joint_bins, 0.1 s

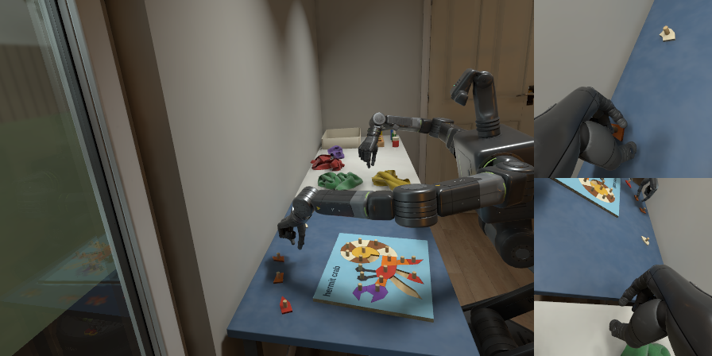R joints 117 89 -95 98 122 -78 -53, 420 -421 153, 0 0 -100, 46 89 0, 12, tips 15 28 124, 15 66 126, 6 43 74, -10 40 66, -22 40 59. L joints 104 39 -101 64 112 -48 -25, 679 221 67, 0 -1 -100, -73 68 -1, 12, tips 15 -28 124, 15 -66 125, 6 -43 74, -10 -40 66, -22 -39 59. Torso joints 174. Base. Camera 441 1207 639, 29 -91 -30, -96 -27 -11

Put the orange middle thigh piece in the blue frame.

129 128 128 128 128 127 128 31 128 128 128 128 128 128 128 128 128 128 128 128 128 128 128 127 117 126 109 128 128 133 31 128 128 128 128 128 128 128 128 128 128 128 128 128 128 128 127 128 128 128
